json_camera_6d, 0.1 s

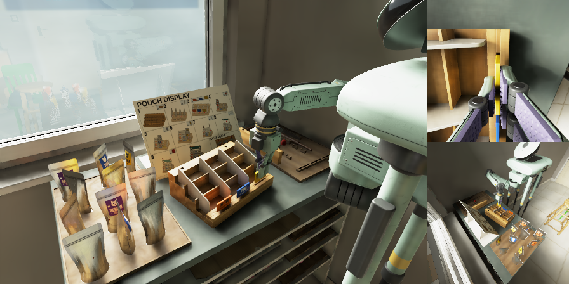R 161 96 874, 0 88 48, 70 34 -63, 4. Base. Camera 585, 0 -88 -48
{"arm": {"position": [0.161, 0.096, 0.874], "rotation": [0.718, -0.335, 0.611, 0.697, 0.343, -0.630], "gripper": 0.004}, "base": [0.000, 0.000, 0.000]}

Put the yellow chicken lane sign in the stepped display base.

{"arm": {"position": [0.161, 0.097, 0.875], "rotation": [0.717, -0.335, 0.611, 0.697, 0.343, -0.630], "gripper": 0.000}, "base": [0.000, 0.000, 0.000]}
